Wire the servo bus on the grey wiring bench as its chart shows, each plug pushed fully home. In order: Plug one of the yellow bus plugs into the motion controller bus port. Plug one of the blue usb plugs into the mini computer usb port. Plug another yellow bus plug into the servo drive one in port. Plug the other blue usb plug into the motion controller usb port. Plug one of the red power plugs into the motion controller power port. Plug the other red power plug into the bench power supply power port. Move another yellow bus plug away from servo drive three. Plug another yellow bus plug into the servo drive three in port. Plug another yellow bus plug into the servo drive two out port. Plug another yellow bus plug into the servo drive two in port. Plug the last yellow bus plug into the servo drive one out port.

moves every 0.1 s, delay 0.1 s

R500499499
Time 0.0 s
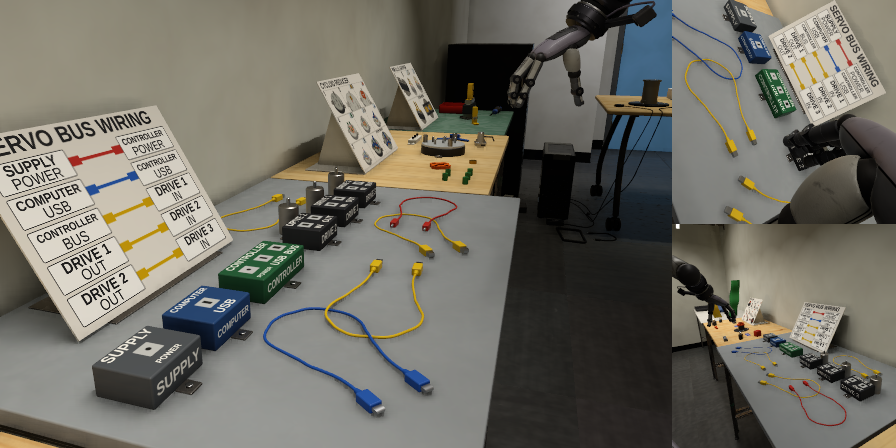C518 R583525478500600500400500492081t513490603i518589604m503590605r489590602e637451423

Rm500499500
Ri498500500m500484499r500491501
Ri496500500m500463488r500464495
Ri496500500m501454468r502447472
Ri497500500m502466463r502458456
Rr502482465
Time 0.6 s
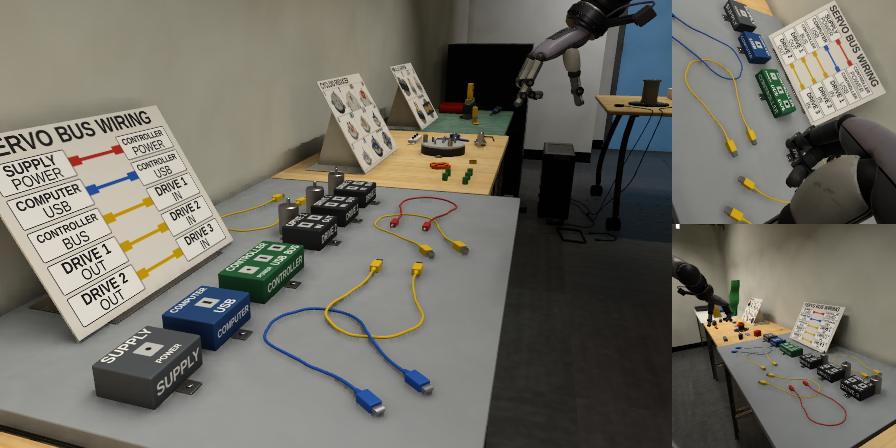C518 R583525478500600500400500492062t513490603i514589604m504540576r491536576e637451423

Rr501497483
Rm500499495r500499494
Rm500500496r500500495
B502497501
B507491502
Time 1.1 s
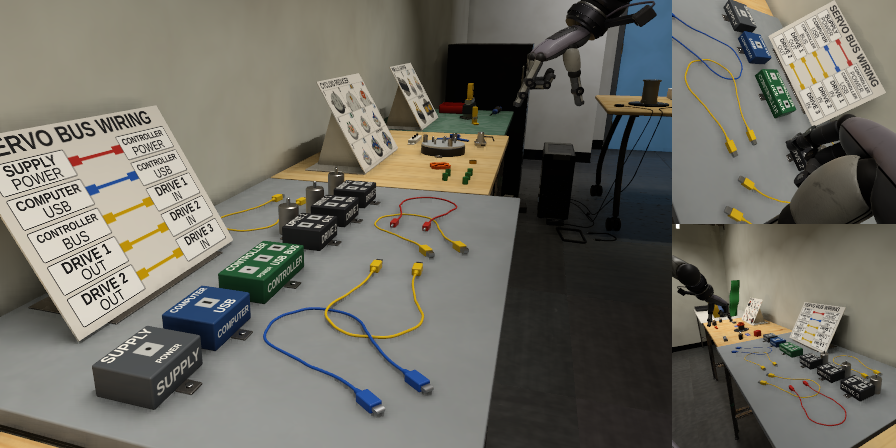C518 R583525478500600500400500492061t513489603i513589604m505537563r491533556e637451424

B515482505
B523473507
B530464509
B535457511
B539452513
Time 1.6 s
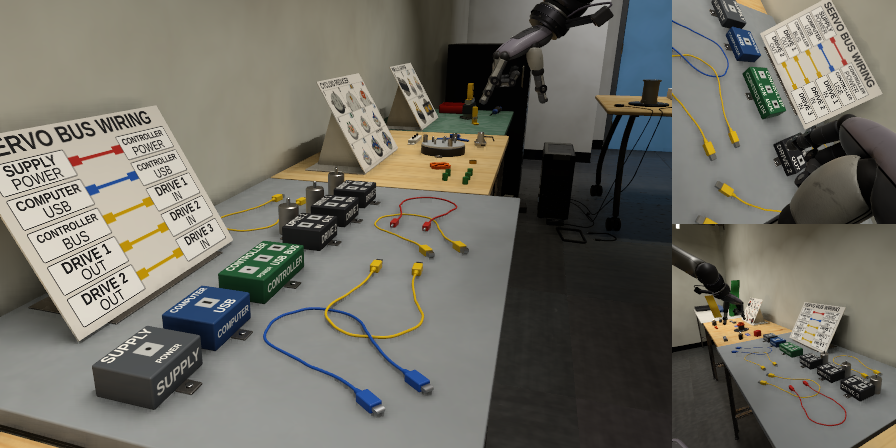C518 R569525488500600500401500490061t513489603i513589604m505537563r491534555e626451433

B542449513
B543448514
B543448514
B541450513
B539453512
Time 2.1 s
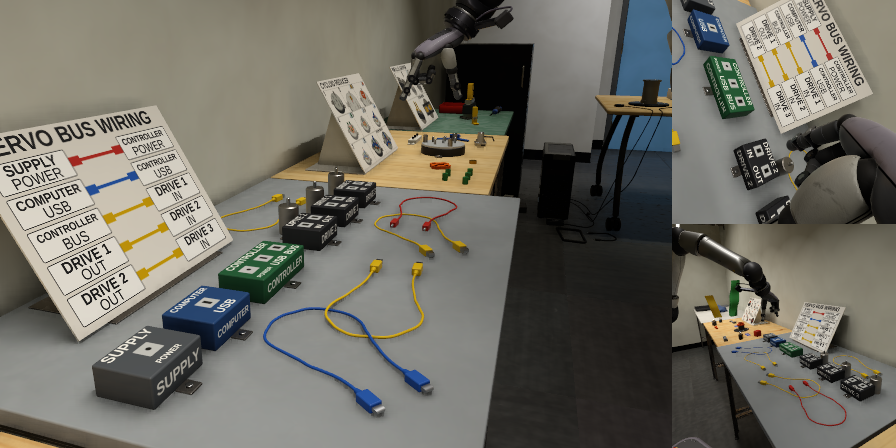C518 R538525508500600500401500485061t513489603i513589604m505537563r491534555e599451454

B534459511
B529465509
B522473507
B514482505
B506492503
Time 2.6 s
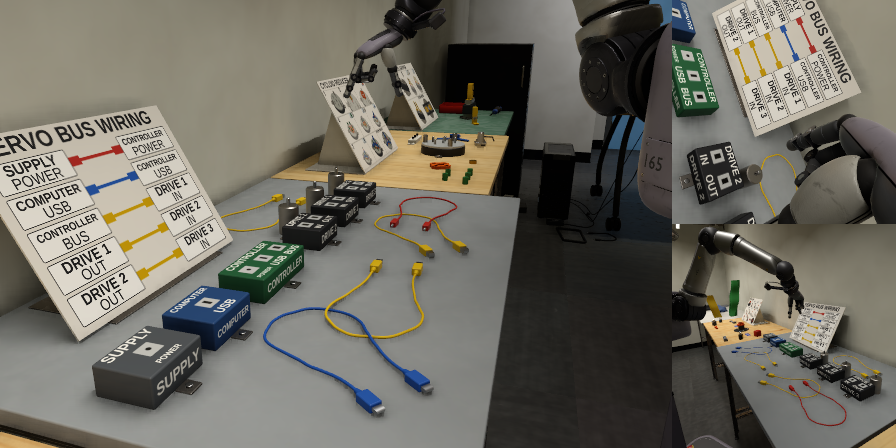C518 R514525521500600500402500482061t513489603i513589604m505537563r491534555e575450471

hold
hold
hold
hold
hold
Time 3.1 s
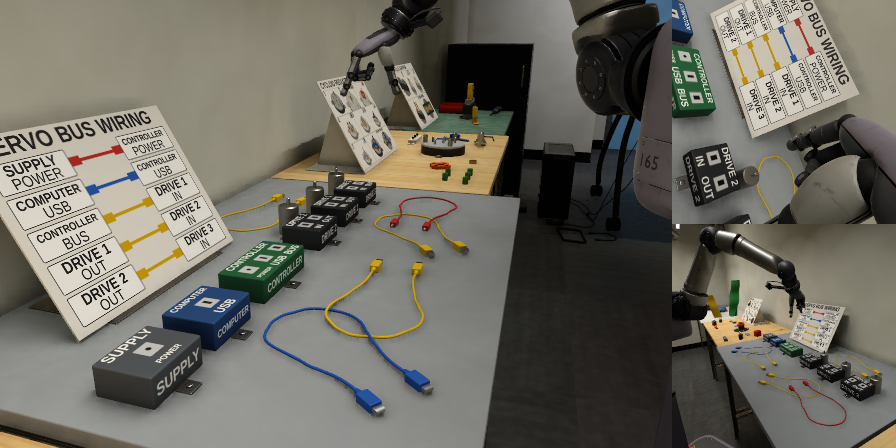C518 R515525520500600500402500481061t513489603i513589604m505537563r491534555e575450472

hold
hold
R500504493498493500500t500502501i500498501e495504504
R500510489496485499500t500505502i500495502e488508507
R499517483493476498500t500520504i500480504m500500498r500501498e479513510
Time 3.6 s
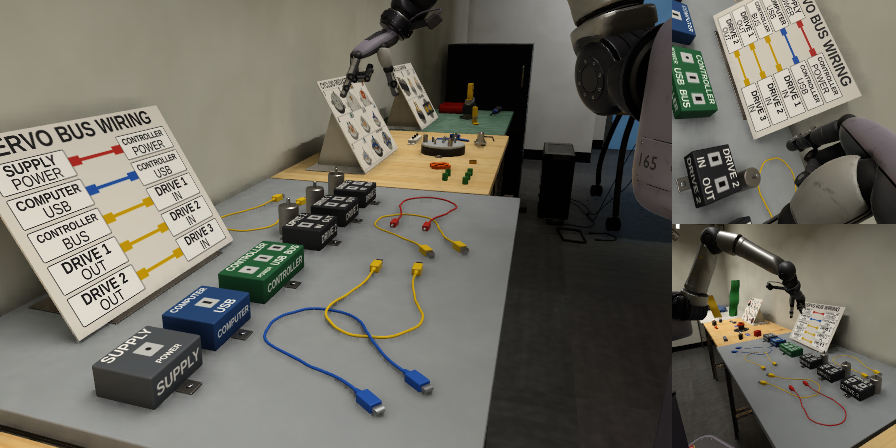C518 R515526520500600499403500478059t513490604i513588604m505537563r491534555e574451472

R498520479492471496500t500505501i500495501m500500499r500501500e471517511
R497523474491467495500t500502499i500499499m500500501r500500501e464522509
R497525472490464494500t500501498i500504498m500500501e465525511
R497526470490462493500t500500499i500499499e469527513
R497527471491462492500t500503500i500496500e472528513
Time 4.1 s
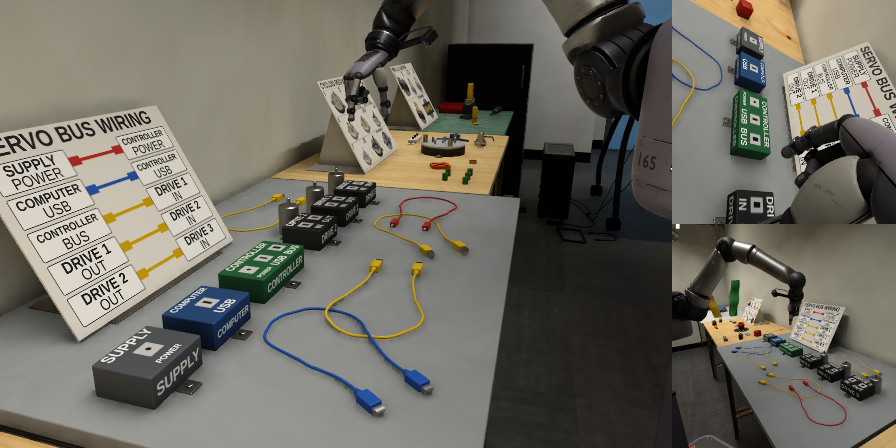C518 R514535510510599489422501437044t513501605i513579605m505537562r492534556e563458475

R498527471492462491500t500504500i500495500
R498527470494462490500t500509500i500492500
R497526469495462489500t500506500i500493500r500500499
R497526469496462489500t501518498i501481498m500500497r500500497
R497526469497463489500t500503500i500495500m501500500r501500500e466529484
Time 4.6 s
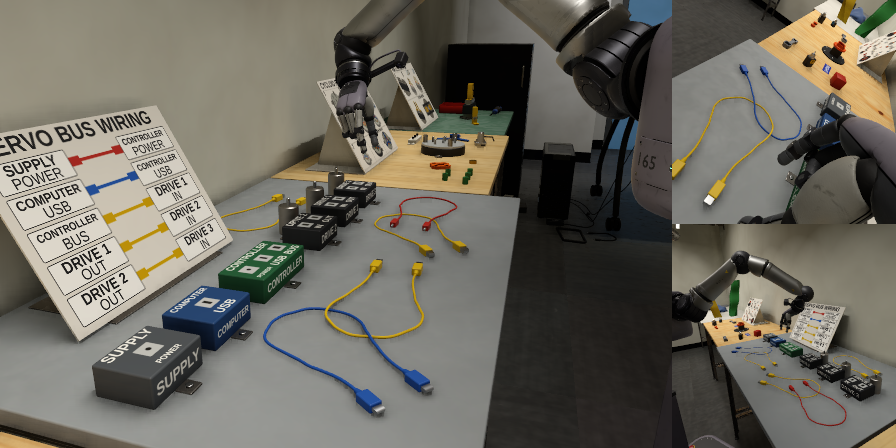C518 R513547498531595490468501405031t513509605i513569605m505537562r492534555e551469478

R498527469498463488500t500502500i500498500m500500501r500500501
R498527468500462488500t500504499i500495499m500500501r500500501
R498528468501462488500t501518496i502481495m500500498r500500498
R499528468503462489500t500503500i500498500m499500500r499500500
R500528468504462489500t499495501i499509502m500500501r500500501
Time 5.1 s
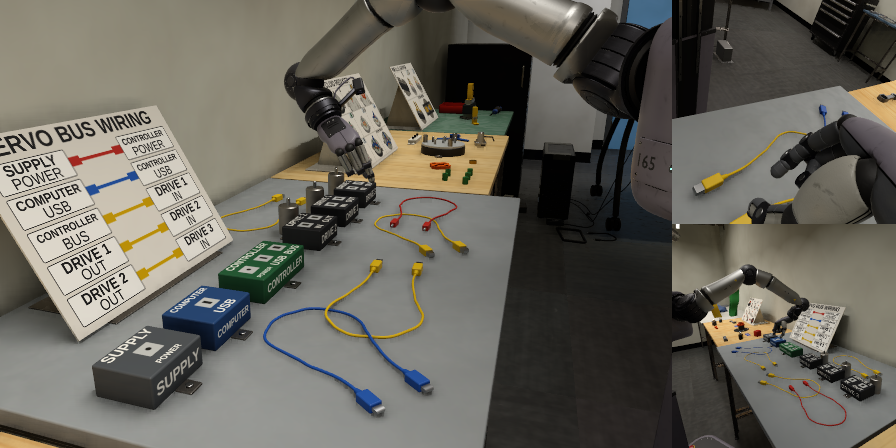C518 R513559484548587514529500404006t514525603i514551603m505536561r492534554e534483466

R500528468505462490500e478522453
R500528469506462490500
R501529470507463491500
R502530472508463492500
R503530477508466494500
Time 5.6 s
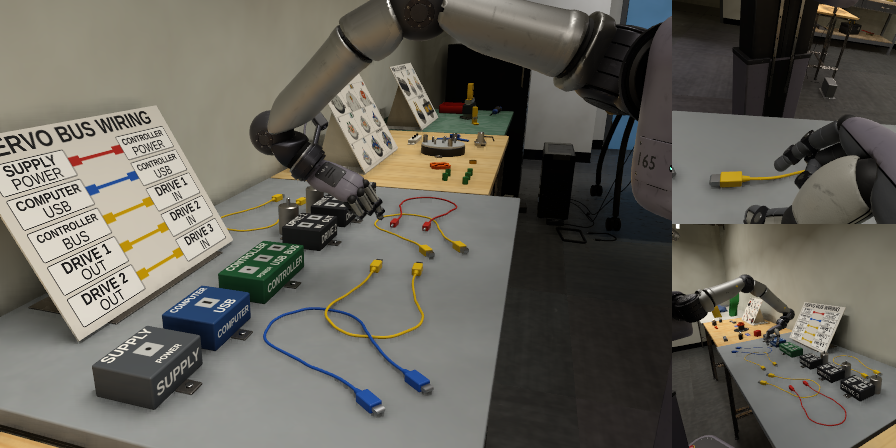C518 R512570474544578545572500430021t512516604i513563606m505537562r492534556e528491450

R504528482508469495500
R504524489507474496500
R504522495506478497500
R505523503504485499500
R506523508503491500500
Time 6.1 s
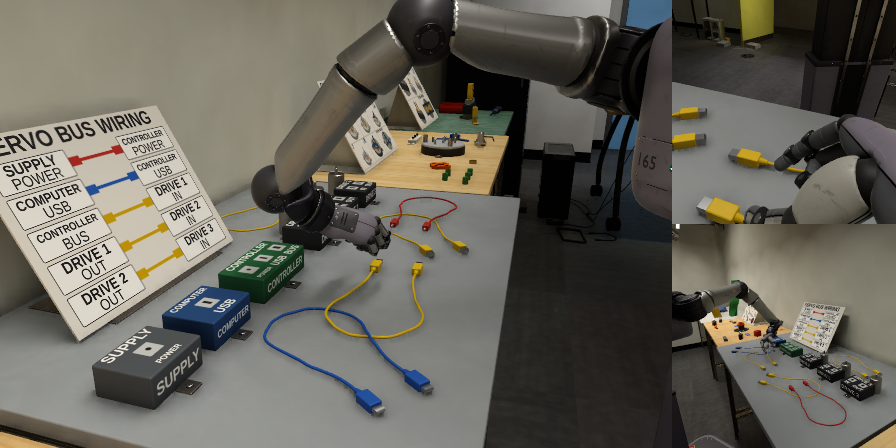C518 R513582469526569567594499465021t512516604i513563606m505537562r492534556e526498434

R505517508
hold
R501502501
hold
hold
hold
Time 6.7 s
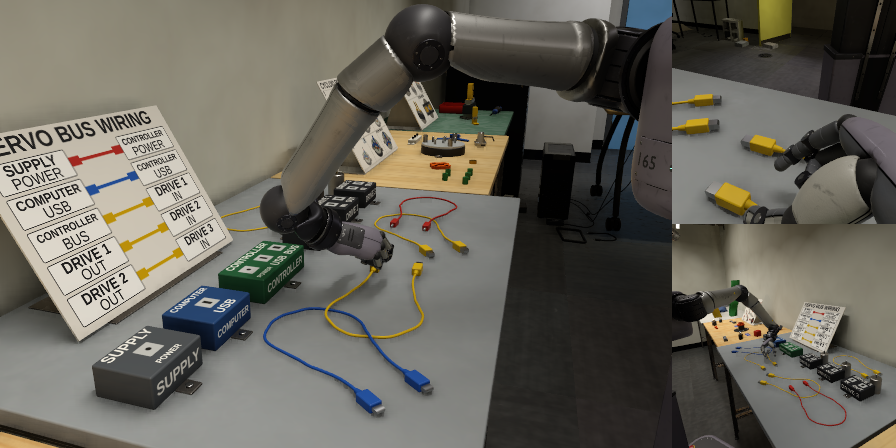C518 R514587471522568570595500470021t512516604i513563606m505537562r492534556e526503433

hold
R501498499
R501498498e501499497
Re501500496
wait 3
R502499500
R502501501
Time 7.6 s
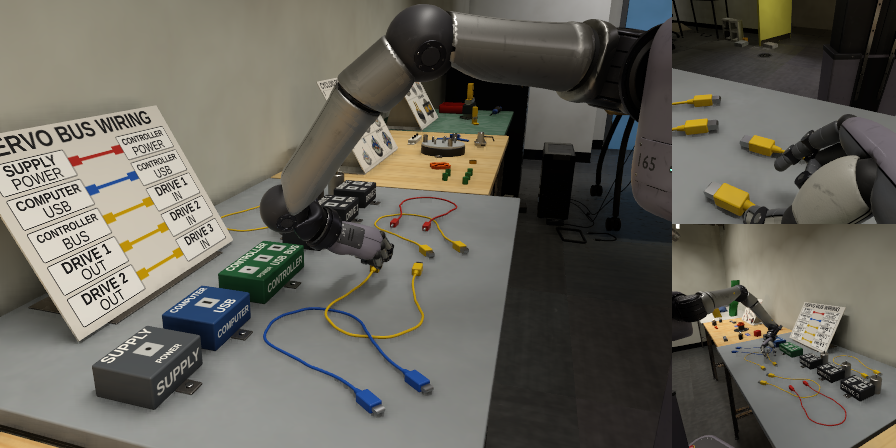C518 R514587471522568570595500470021t512516604i513563606m505537562r492534556e526503432

R502502503
R502503504
R502504505500501500500
R502504505
R502504505
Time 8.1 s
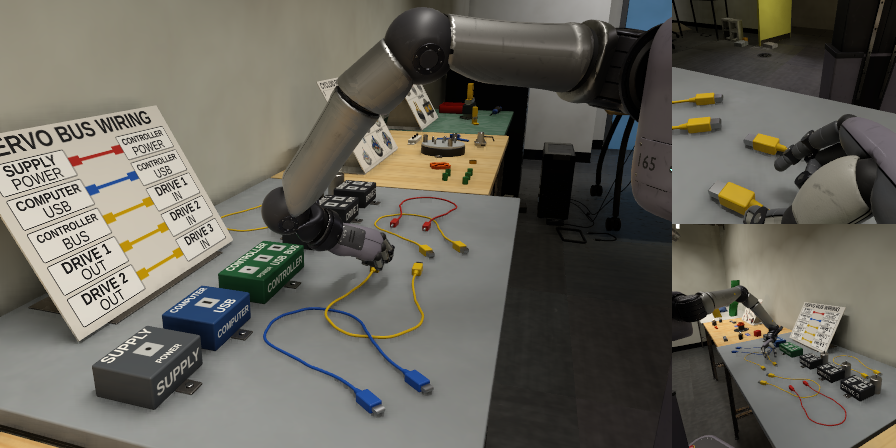C518 R514588473522568570595500469021t512516604i513563606m505537562r492534556e526504433

R501504505
R502504504
R502504504500501500500
R502504504
R502504505
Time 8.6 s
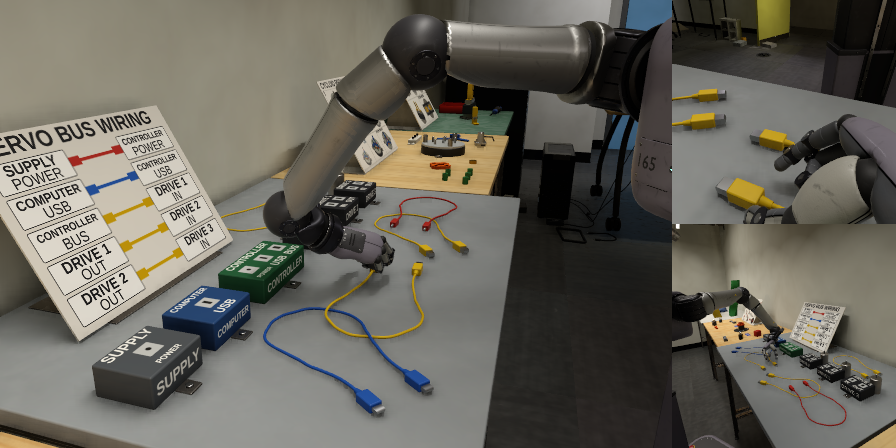C518 R515590475523568569595500469021t512516604i513563606m505537562r492534556e525505434

R502504505
R502504504
R502504504
R502504504
R503505504
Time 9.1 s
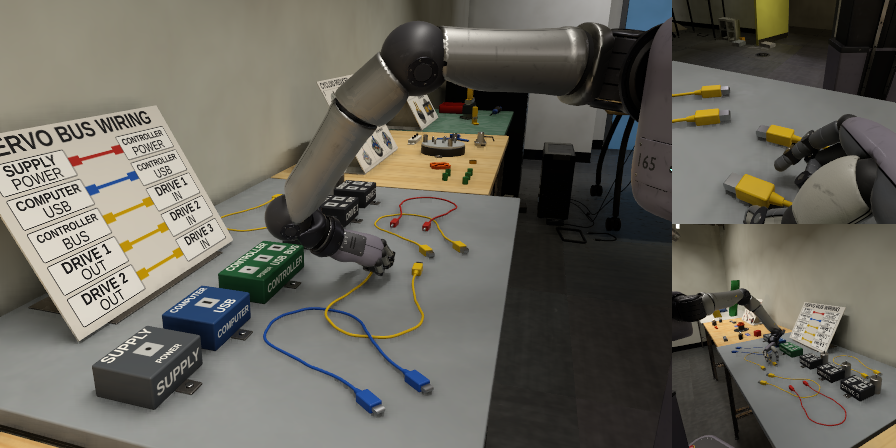C518 R515593477523568569595500468021t512516604i513563606m505537562r492534556e525507436

R503505504
R502504503
R501503501
R501502500
R501502499
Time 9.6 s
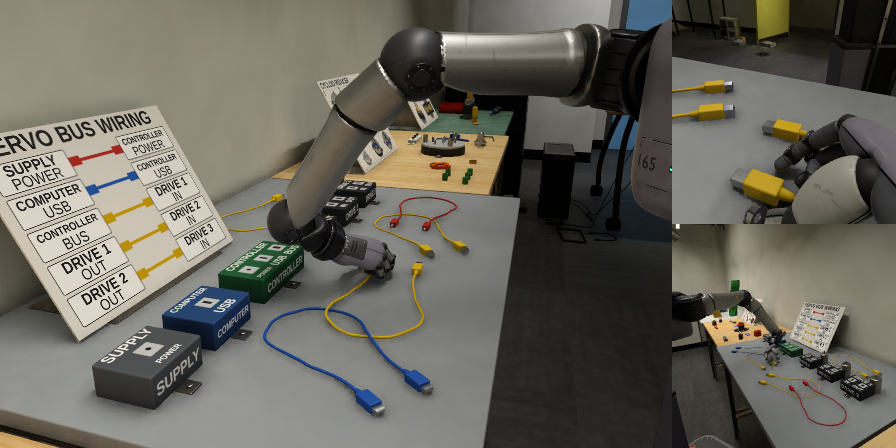C518 R516595479523568569595500468021t512516604i513563606m505537562r492534556e525509437

R501502499
R501503499
hold
R501499500
Ri499500500
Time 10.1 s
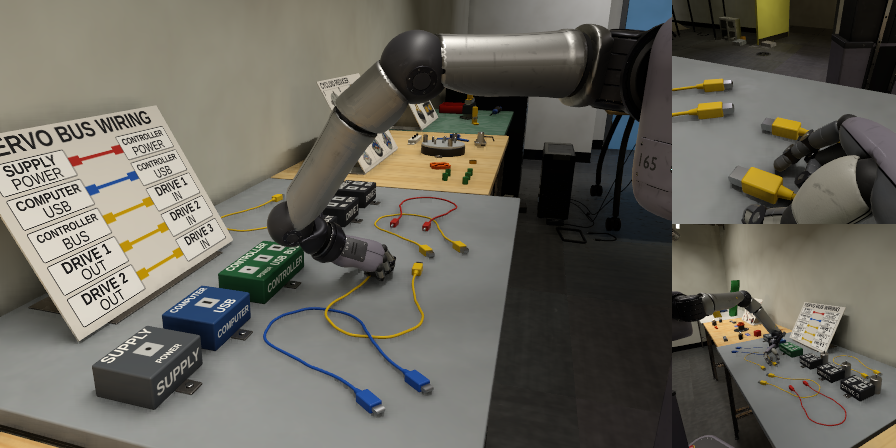C518 R516595479523568569595500468021t514516604i513563606m505537562r492534556e524510437

hold
Rt499499501
Rt499499501
hold
R500500499500501500500
R500499499500502500500t498499500
R500499499501503500500t499507500i500494500
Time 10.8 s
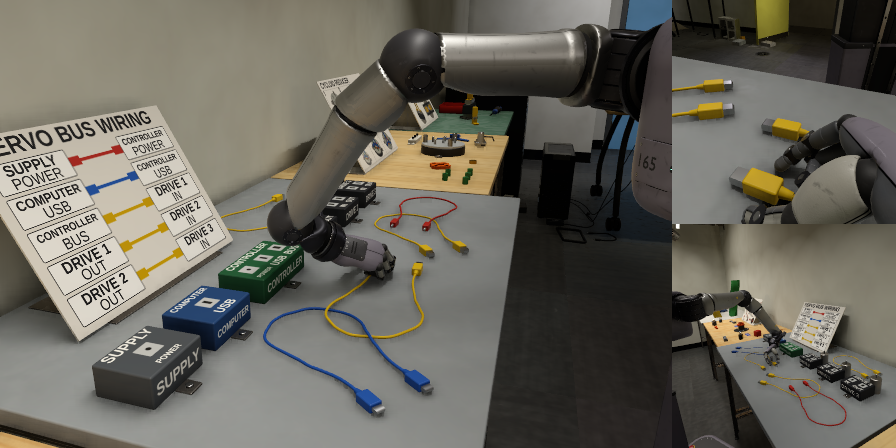C518 R516595479524568569595500468021t513516605i513563606m505537562r492534556e525510437

R500499499
Rt500507500i500494500
Rt499507499i500494500
Rt499506499i500494500
Rt499506500i500494500
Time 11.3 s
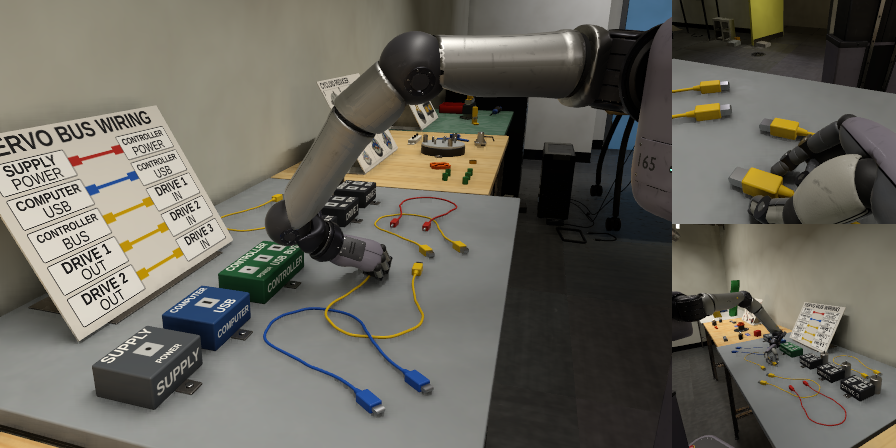C518 R515595479525568569594500466007t513525605i513554606m505537562r492534556e524510438

Rt500504500i501494500
Rt500502499i501495499
Rt501511496i502487495m500500498r500500498
Rt501515494i502484493m500500497
Rt501512496i502490496r500500497
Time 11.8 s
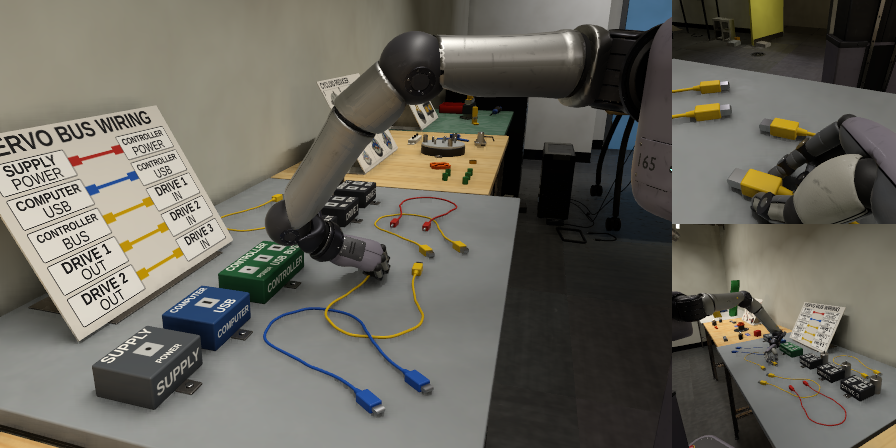C518 R515595479525568569594500466004t513526605i513550605m505537561r492534555e524510438

Rm500500497
Rt501511497r500500498
Ri501490497m500500497r500500498
hold
Rm500500497r500500498
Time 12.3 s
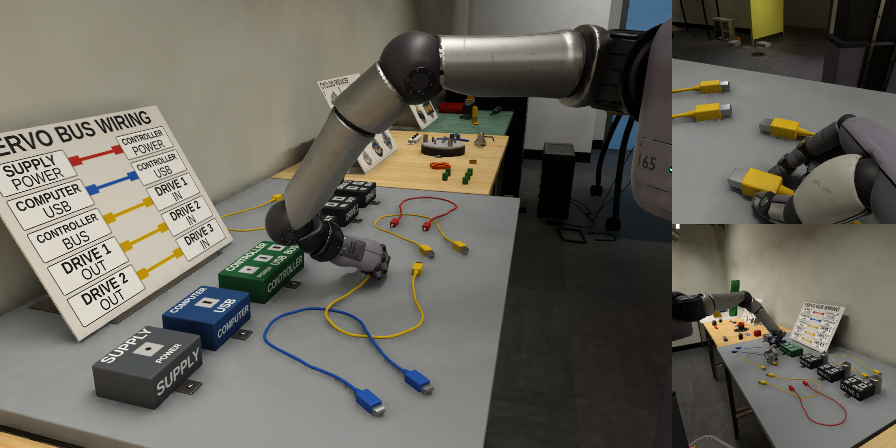C518 R515595479525568569594500466004t513527604i513551605m505537557r492534551e524510438

R501498499
R500490499t501510497m500500498r500500498
R499478499
R498470500499502503500m500501498r500501498
R498466500498504507500
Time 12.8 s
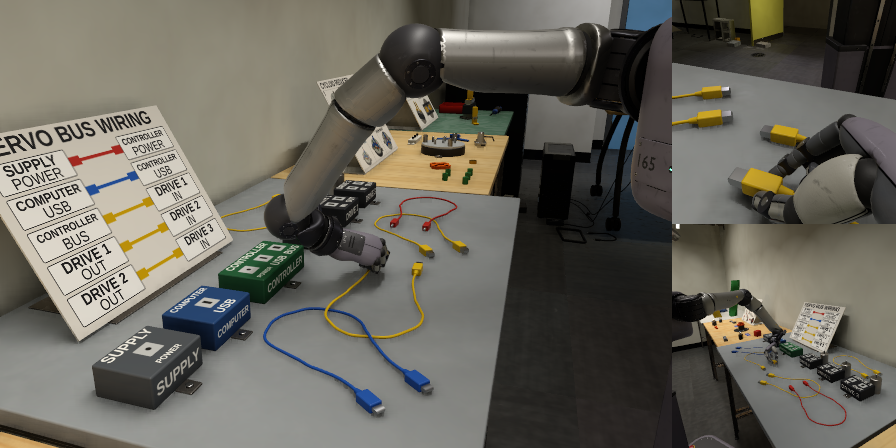C518 R515591479525568569594500466004t513527604i513551605m506537554r492534549e525508438

R499470500497507513500
R499474500495510519500
R500477500495514524500r500501499
R499478500495516527500
R499478500495518527500e521452513
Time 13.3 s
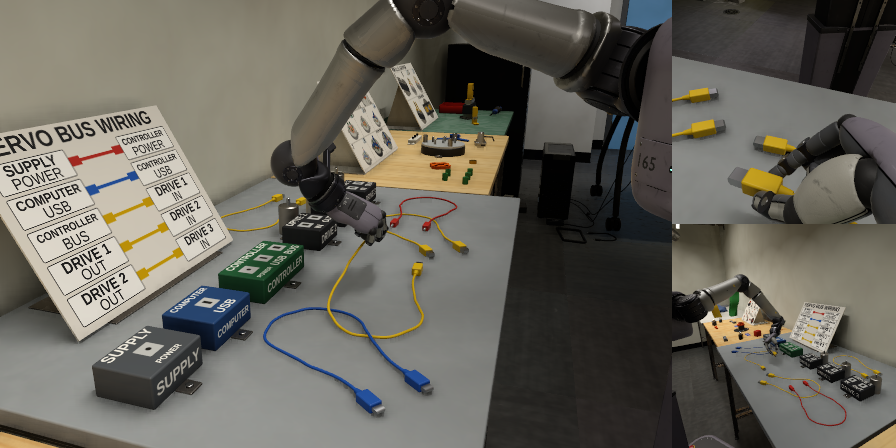C518 R514580479516577562586520453004t513527604i513551605m506538553r492535547e528490440

R499479499496519527500
R498479499496520526500
R497480499497520526500
R496480500497521526500
R495481499498522525500
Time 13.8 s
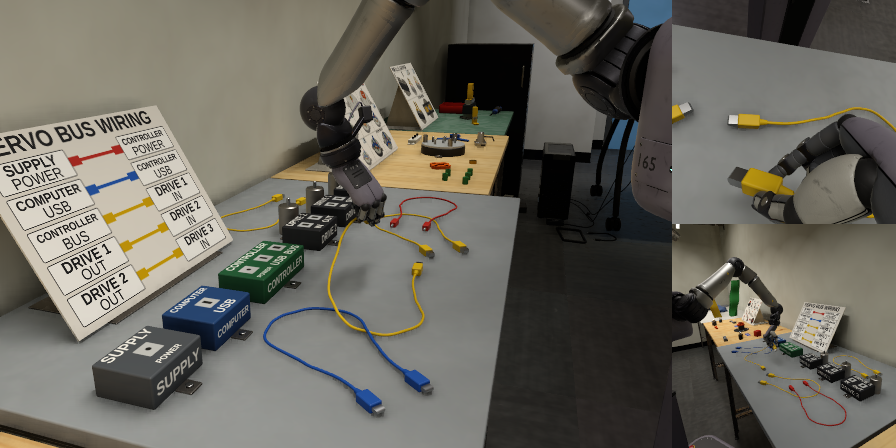C518 R512571479499584555552547429004t513527604i513551605m506538553r492536547e540468448

R494482499498522524500
R492483498498523523500
R490485498499524523500
R488486498499524522500
R486488497499525522500
